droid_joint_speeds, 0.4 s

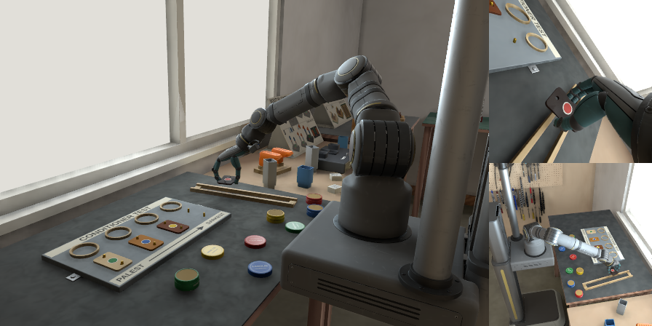R joints -110 -60 -129 85 -23 27 -44, 539 -230 58, 0 0 -100, 96 27 0, 41, tips 13 11 105, 18 64 106, 4 65 105. Torso joints 553. Base. Camera -66 758 453, 46 -84 -28, -87 -49 2

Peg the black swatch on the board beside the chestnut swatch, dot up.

[0.00, -0.19, 0.26, -0.05, -0.09, 0.39, -0.51, 0.51, 0.000, 0.000, 0.000, 0.000, 0.000, 0.000, 0.000, 0.000, 0.000, 0.000, 0.000, 0.000, 0.000]
